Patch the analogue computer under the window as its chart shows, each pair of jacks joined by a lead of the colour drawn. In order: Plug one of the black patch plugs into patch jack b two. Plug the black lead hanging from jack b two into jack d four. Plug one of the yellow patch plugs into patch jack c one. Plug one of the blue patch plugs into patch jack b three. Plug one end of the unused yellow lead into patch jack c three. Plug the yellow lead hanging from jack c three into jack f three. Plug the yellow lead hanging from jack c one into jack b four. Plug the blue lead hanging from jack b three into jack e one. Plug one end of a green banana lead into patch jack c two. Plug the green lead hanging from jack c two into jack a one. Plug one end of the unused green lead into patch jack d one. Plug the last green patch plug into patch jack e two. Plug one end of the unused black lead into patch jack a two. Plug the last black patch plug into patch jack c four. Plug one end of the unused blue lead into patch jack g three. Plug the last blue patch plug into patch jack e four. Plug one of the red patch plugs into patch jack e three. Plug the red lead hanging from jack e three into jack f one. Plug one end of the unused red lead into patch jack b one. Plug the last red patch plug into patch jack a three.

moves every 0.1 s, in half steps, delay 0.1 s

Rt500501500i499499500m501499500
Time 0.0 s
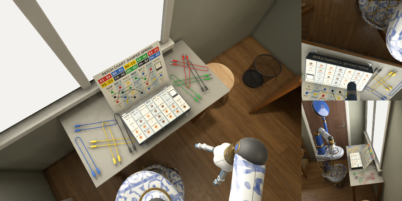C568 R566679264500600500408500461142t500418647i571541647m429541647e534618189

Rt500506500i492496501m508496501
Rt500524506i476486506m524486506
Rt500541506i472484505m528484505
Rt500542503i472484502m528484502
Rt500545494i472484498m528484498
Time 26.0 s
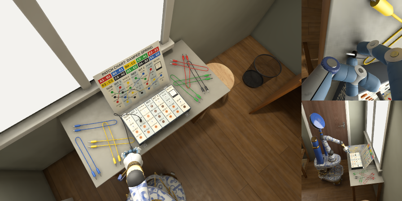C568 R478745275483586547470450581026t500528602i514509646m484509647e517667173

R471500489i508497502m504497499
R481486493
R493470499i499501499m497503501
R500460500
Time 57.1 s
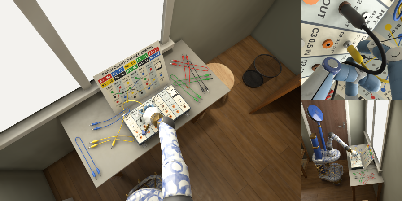C568 R496729329464578551455437564026t500528602i515509647m485509647e522637228

R500480500
R497476499
R497478499
R500488500
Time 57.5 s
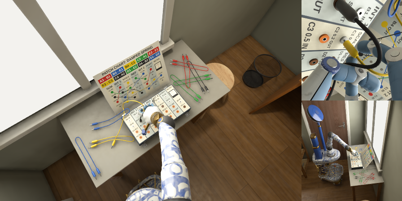C568 R495725329464578551455437564026t500528602i515509647m485508647e521636226

hold
hold
Ri490494498m511494497
Ri481489490m518490490
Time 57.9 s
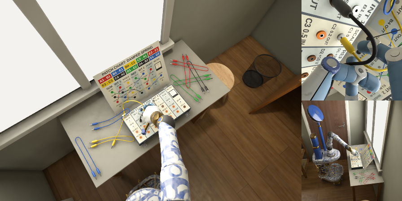C568 R496724329464578551455437564026t500528602i515509647m485508647e521636225

hold
Ri485491488m516491488
Ri478489482m522490482
R501500497
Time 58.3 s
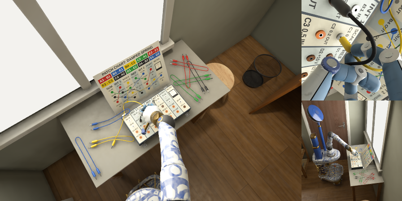C568 R495724329464578551455437564013t500528602i507502643m492501643e521636225

Ri479492484m521493484
Ri480493485m521494485
hold
hold
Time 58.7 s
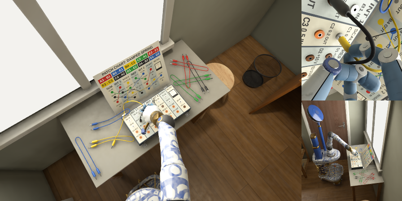C568 R495724329464578552455437564011t500528602i506501642m493500642e520636226

R501508497
R501516497
R503522497
R501528497
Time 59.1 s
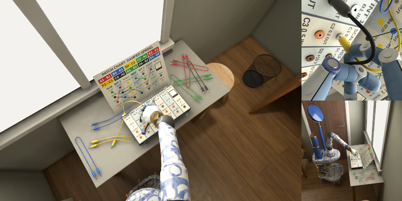C568 R495724329464577552455437563012t500528602i506501642m493501642e521636226

R499532498
R499536498e515510515
hold
R499524498
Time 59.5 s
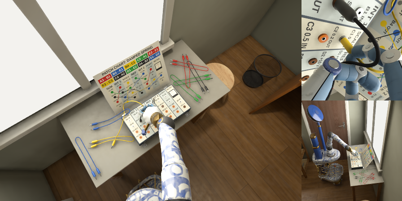C568 R496726329464577552456436563014t500528602i506505642m493505642e522637227

hold
hold
Ri499499497m502499497
Ri512507499m488507499
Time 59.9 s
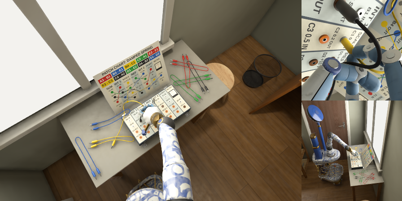C568 R496727329464577553456436563015t500528602i506506642m493506642e523637227

Ri512506498m489506498
Ri514504498m487504498
Ri507502502m492502502
Ri499498505m500499505
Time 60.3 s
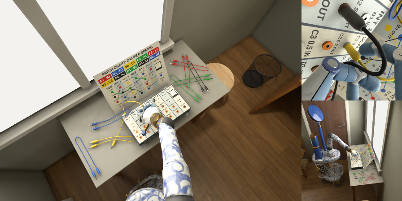C568 R495730329464578551455437564031t500528602i518512640m482512640e523638228

Ri493496503m507496503
Ri494496503m506497503
Ri497498502m504498502
Ri499499502
